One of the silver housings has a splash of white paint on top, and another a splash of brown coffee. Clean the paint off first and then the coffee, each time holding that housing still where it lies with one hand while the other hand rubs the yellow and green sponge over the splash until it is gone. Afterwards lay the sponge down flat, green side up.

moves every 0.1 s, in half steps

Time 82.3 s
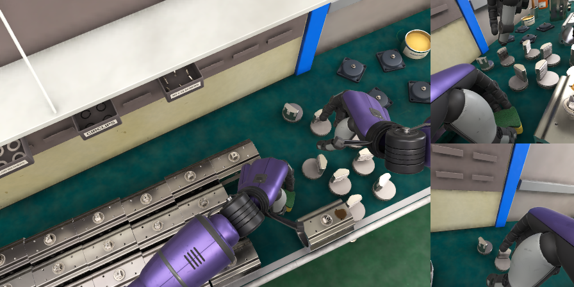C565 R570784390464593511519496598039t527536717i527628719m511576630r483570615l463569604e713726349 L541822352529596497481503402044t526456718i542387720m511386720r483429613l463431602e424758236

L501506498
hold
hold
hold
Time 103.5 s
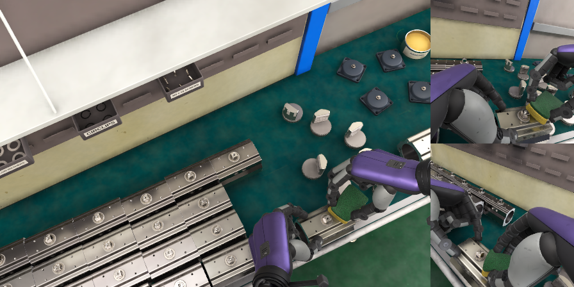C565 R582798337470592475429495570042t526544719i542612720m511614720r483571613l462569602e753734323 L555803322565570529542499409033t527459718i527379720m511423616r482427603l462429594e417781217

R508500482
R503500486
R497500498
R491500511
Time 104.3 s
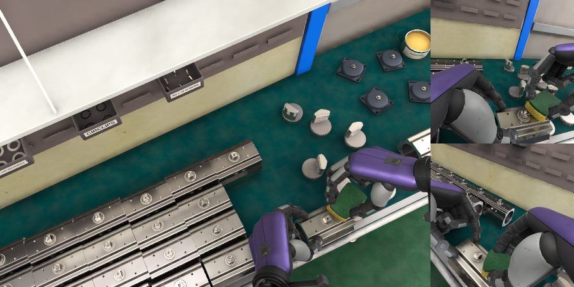C565 R581798339470592474428496570042t526544719i542612720m511614720r483571613l462569602e752734324 L555803322565570529542499409033t527459718i527379720m511423616r482427603l462429594e417781217

R510500483
R512500475
R511500476
R504500484
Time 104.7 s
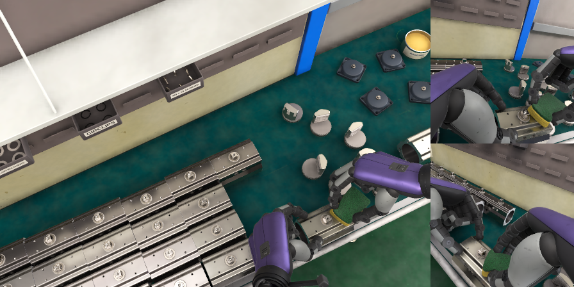C565 R583798335469592476429495570042t526544719i542612720m511614720r483571613l462569602e754734322 L555803322565570529542499409033t527459718i527379720m511423616r482427603l462429594e417781217

R494500499
R489500512
R488500521
R493500521m500497499
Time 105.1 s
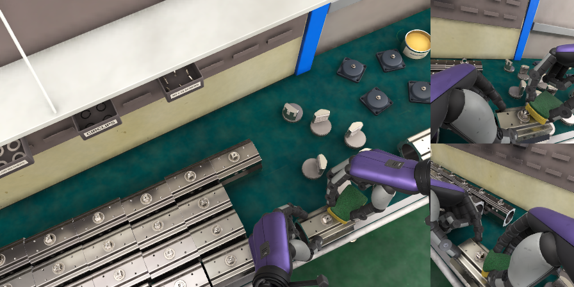C565 R581798338470592475429496570042t526544719i542612720m511613720r483571613l462569602e752734324 L555803322565570529542499409033t527459718i527379720m511423616r482427603l462429594e417781217

R501500510
R508500498
R512498484
R512498475
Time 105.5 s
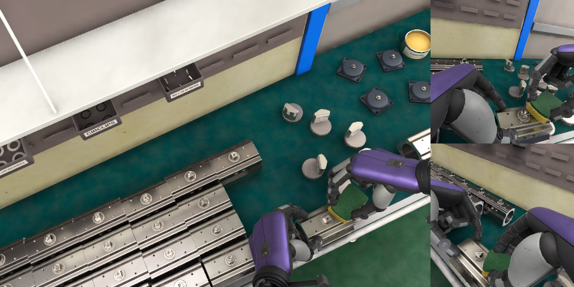C565 R582798337470592475429496570043t526544719i542612720m511614720r483571613l462569602e753735323 L555803322565570529542499409033t527459718i527379720m511423616r482427603l462429594e417781217

R508500477
R503500483
R496500500e476498523
R491500511e468496528
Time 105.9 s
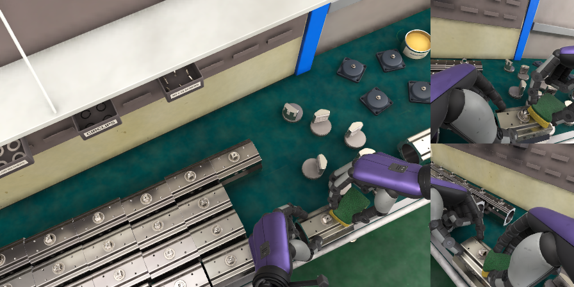C565 R582798336469592475429495570043t526544719i542612720m511614720r483571613l462569602e753734323 L555803322565570529542499409033t527459718i527379720m511423616r482427603l462429594e417781217

R491490511e474494527
R498478503
R507462499
R517452498
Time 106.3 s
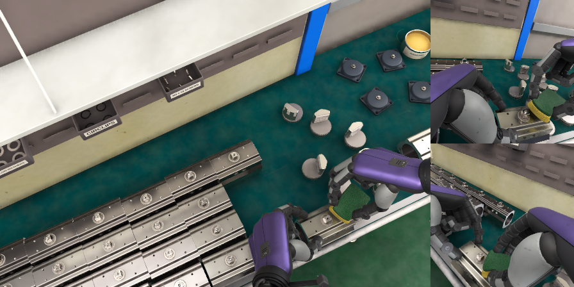C565 R582792337469592475429495570043t526544719i542612720m511614720r483571613l462569602e753733323 L555803322565570529542499409033t527459718i527379720m511423616r482427603l462429594e417781217

R536452502
R549460502
R546472500
R531482499
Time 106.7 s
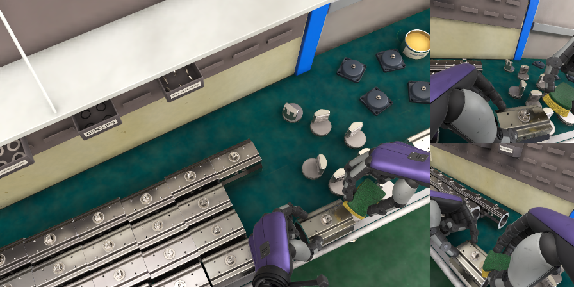C565 R591785337469592476429494570043t526544719i542612720m511614720r483571613l462569602e760732315 L555803322565570529542499409033t527459718i527379720m511423616r482427603l462429594e417781217

R514492499
R504498500
hold
hold
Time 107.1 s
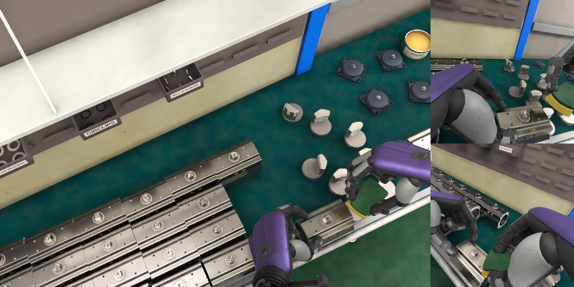C565 R591784337469592475429495570043t526544719i542612720m511614720r483571613l462569602e761732314 L555803322565570529542499409033t527459718i527379720m511423616r482427603l462429594e417781217

R492500507498502499500
R482500520500506500500 L505510496t499496499i499504499m500501503r500500502l501501502
R461502540500512500500 L503500495t499503499i499496499m500503507r500501503l501503505
R444504558500518500500 L501486494t499507499i499491499m500503508r501505507l501503506
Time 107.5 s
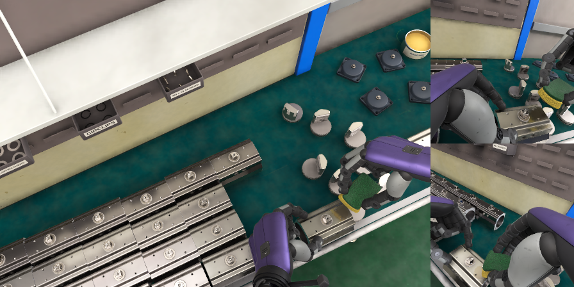C565 R586785344468592476433496575043t526544719i542612720m511614720r483571613l462569602e757732319 L555803322565571528542498409033t527460717i527376719m511425621r483428606l462431597e417781217

R433506570501520498500e413490586 L497462494t499509500i499491500m500502507r500504507l501503506
R428506576503522499500e405488584 L492440493m500500504l501500503
R425504577504524500500e402490581 L484430487i500498500m500498505r500499503l501500503
R426506575505524503500 L476430482r500499502
